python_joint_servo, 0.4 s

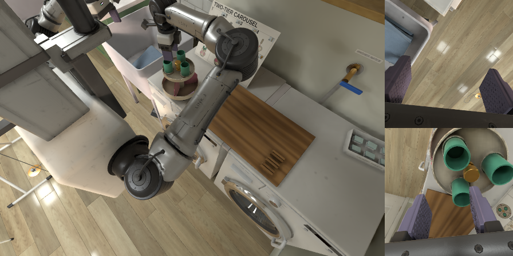R joints 113 5 -96 92 -68 86 -30, 447 86 281, 1 0 -100, 91 42 1, 53. L joints 70 75 -36 121 110 -111 -20, 375 377 320, 7 -20 -98, -94 -34 0, 94. Torso joints 473. Base. Camera 37 -388 770, 35 31 -88, 64 -77 -2
right.servo_j([1.970, 0.086, -1.668, 1.599, -1.181, 1.501, -0.522])
right.gripper.move(0.053)
left.servo_j([1.229, 1.302, -0.625, 2.105, 1.912, -1.944, -0.353])
left.gripper.move(0.094)
torso.move(0.473)
base.move(0.000, 0.000, 0.000)

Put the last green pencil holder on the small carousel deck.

right.servo_j([2.004, 0.219, -1.669, 1.721, -1.157, 1.513, -0.534])
